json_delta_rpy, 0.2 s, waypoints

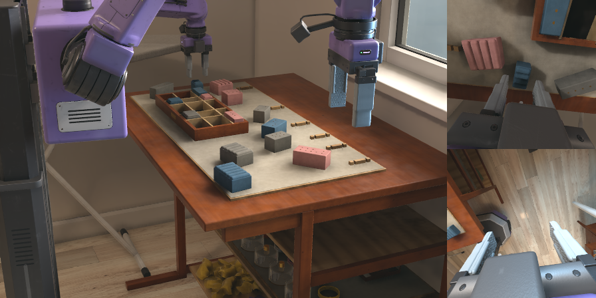R 476 -489 318, 0 0 -100, 0 -100 0, 94. L 421 655 76, 1 0 -100, -99 -11 0, 44. Base. Camera 46 -1490 679, 20 91 -37, 98 -21 -1

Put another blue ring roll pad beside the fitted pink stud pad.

{"right": {"position": {"x": 0.0, "y": 0.1, "z": 0.0}}, "left": {"position": {"x": -0.3, "y": 1.0, "z": -22.2}, "rotation": {"roll": 0.0, "pitch": 0.1, "yaw": 0.0}}}
